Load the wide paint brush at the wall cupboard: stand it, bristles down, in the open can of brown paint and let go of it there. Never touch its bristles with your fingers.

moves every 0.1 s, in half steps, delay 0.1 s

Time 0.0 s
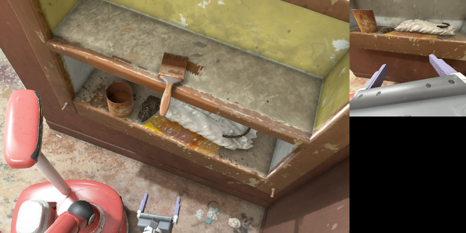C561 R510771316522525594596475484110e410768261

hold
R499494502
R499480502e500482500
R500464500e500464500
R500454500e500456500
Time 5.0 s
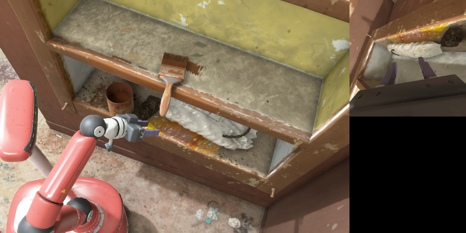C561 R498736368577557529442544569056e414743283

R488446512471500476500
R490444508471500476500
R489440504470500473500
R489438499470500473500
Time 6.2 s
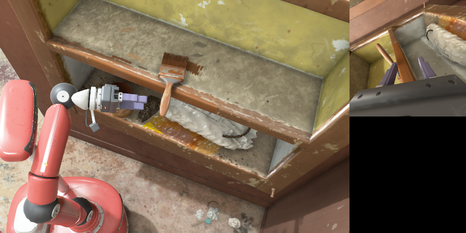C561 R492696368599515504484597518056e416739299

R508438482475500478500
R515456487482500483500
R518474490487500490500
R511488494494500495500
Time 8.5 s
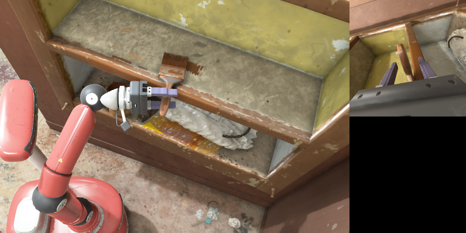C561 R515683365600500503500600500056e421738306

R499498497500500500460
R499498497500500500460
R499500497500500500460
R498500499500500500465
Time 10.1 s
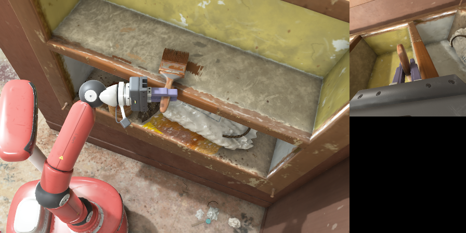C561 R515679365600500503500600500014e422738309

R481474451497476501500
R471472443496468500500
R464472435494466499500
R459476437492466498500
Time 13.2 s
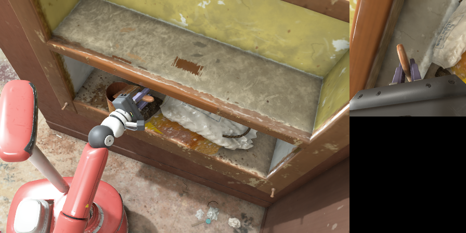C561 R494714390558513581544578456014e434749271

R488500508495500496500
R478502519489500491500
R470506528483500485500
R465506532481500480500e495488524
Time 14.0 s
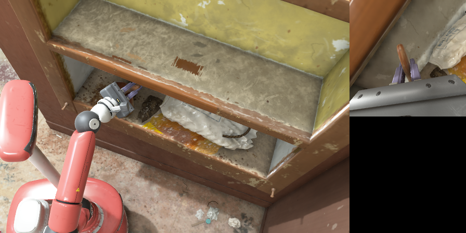C561 R484716401561518577559554441014e432745278

R470506528478498477500
R469512530478496477500
R470522528480496477500
R470532526480496477500
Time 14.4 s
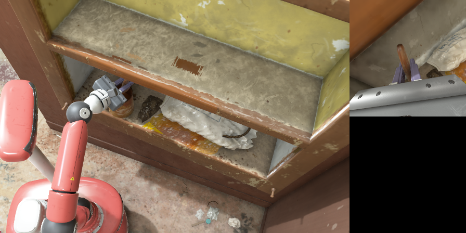C561 R477719408563521575569530434014e430743285

R477544520480496477500
R486550511482498481500
R495542502487498485500
R501528498491500491500
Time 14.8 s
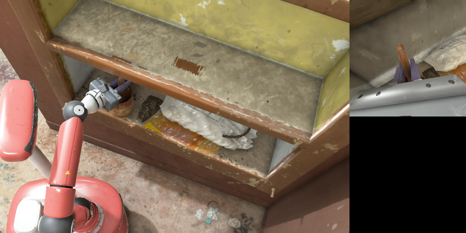C561 R473728412565521573573512433014e429742286

R502514496495500496500e507500499
hold
hold
hold
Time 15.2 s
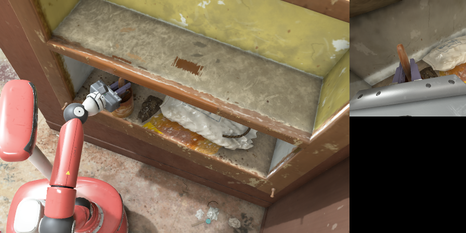C561 R474731411565521573573507432014e429743285

hold
hold
R498498499500500500540
R498498499500500500540
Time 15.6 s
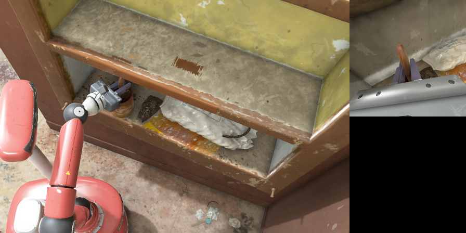C561 R474731411565521573573507432015e429743285

R501500498500500500540
R501500498500500500530
hold
hold
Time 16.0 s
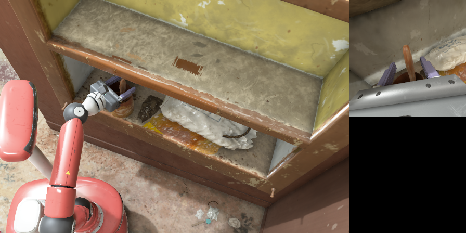C561 R474731411565521573573507432066e429743285

R492498490
R480498476
R464498455
R449498439
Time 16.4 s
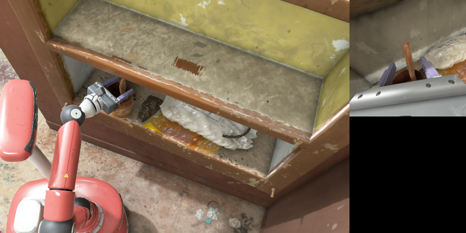C561 R471731408565521573573507432066e429743283

R440500429
R441500427
R452500436e506524454
R465500451e508520468
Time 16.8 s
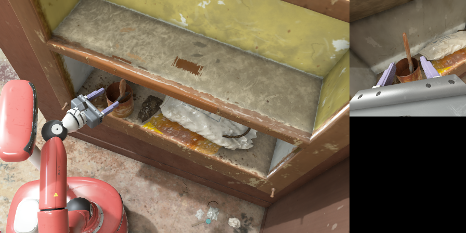C561 R458731393565521573573507432066e429748271

R480500471
R492498488
R499498497
hold
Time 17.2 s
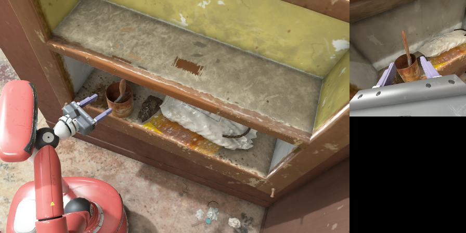C561 R454731388565521573573507432066e430751266

hold
hold
hold
R503500499
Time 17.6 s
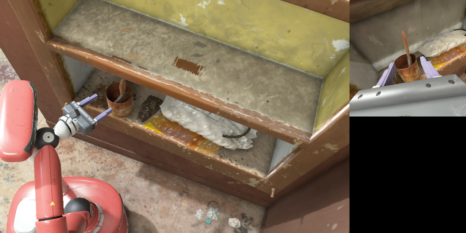C561 R454731388565521573573507432066e430751266

hold
hold
R500500500
hold
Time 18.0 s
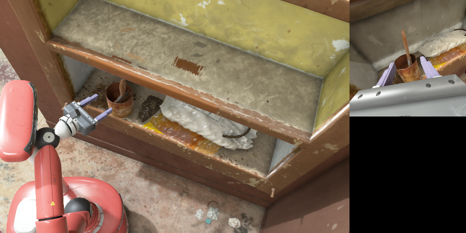C561 R455731388565521573573507432066e430751266

hold
hold
hold
hold
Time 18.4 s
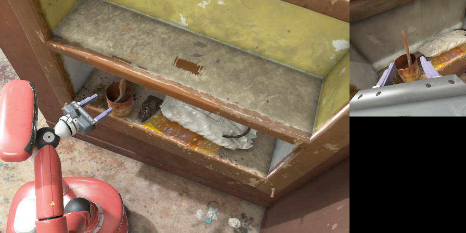C561 R455731388565521573573507432066e430751266

hold
hold
hold
hold
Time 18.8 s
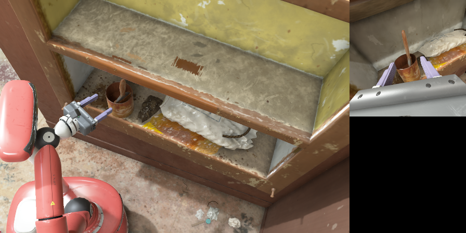C561 R455731388565521573573507432066e430751266

hold
hold
hold
hold
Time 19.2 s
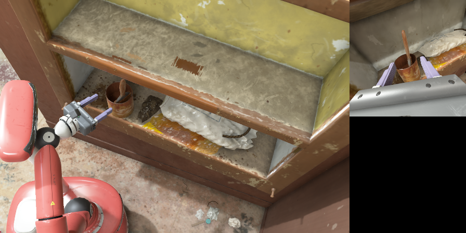C561 R455731388565521573573507432066e430751266

done
